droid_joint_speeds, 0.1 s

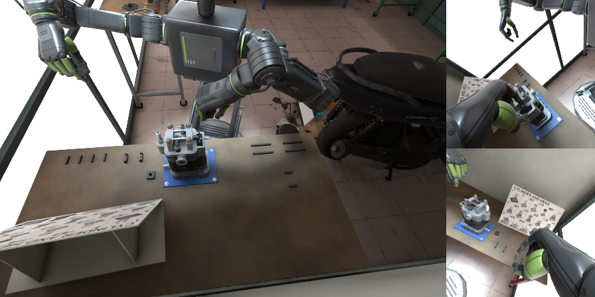R joints 118 72 -78 108 110 -84 27, 405 -268 1093, -9 23 -97, 94 35 0, 11, tips 15 28 124, 15 66 126, 7 43 74, -10 40 66, -21 39 59. L joints 93 43 -56 93 115 -90 -21, 437 132 1065, -6 -6 -100, -16 98 -5, 11, tips 16 -28 124, 15 -66 126, 6 -43 74, -10 -40 66, -22 -39 59. Torso joints 301. Base. Camera 822 246 1498, -54 -10 -83, -24 97 3

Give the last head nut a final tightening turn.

[0.00, 0.00, 0.00, 0.00, 0.00, 0.00, 0.00, 0.88, 0.000, 0.000, 0.000, 0.000, 0.000, 0.000, 0.000, 0.000, 0.000, 0.000, 0.000, 0.000, 0.000, 0.000, 0.000, 0.00, 0.39, 0.05, 0.29, -0.10, 0.15, 0.62, 0.88, 0.000, 0.000, 0.000, 0.000, 0.000, 0.000, 0.000, 0.000, 0.000, 0.000, 0.000, 0.000, 0.000, 0.000, 0.000, 0.000, 0.000, 0.000, 0.00]
